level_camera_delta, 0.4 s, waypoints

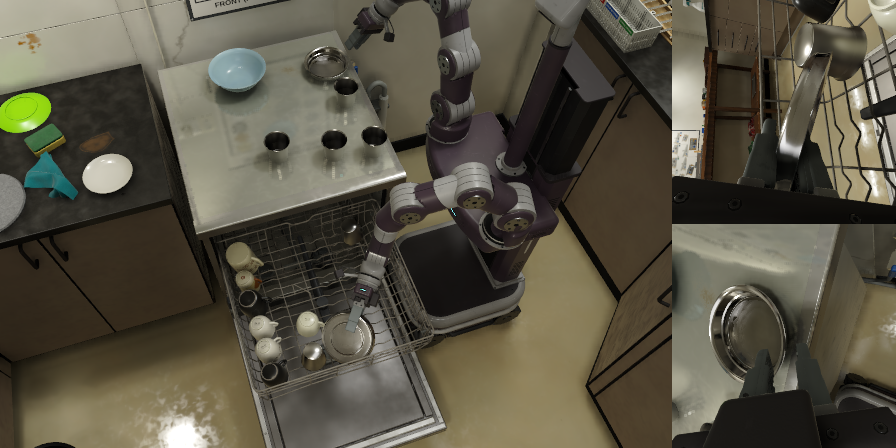R 51 1322 1490, -55 83 -3, 66 46 60, 25. L 40 1602 645, -35 32 -88, 12 95 30, 18. Base. Camera 2241, 0 85 53, 100 0 0

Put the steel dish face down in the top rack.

R476536500500500500500 L501526496500500500482 B500500500
